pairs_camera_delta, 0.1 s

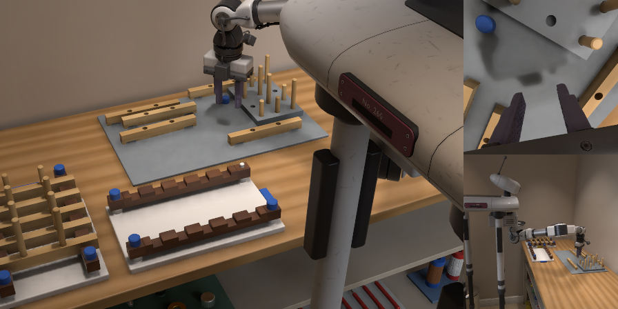R -8 -133 1566, 0 82 57, 91 23 -34, 40. Base. Camera 855, 0 -82 -57

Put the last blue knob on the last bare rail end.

position x=-3 y=-16 z=+30 rotation rx=+0.4 ry=+8.4 rz=+5.4 | base forward=+0 left=+0 turn_left=+0.0
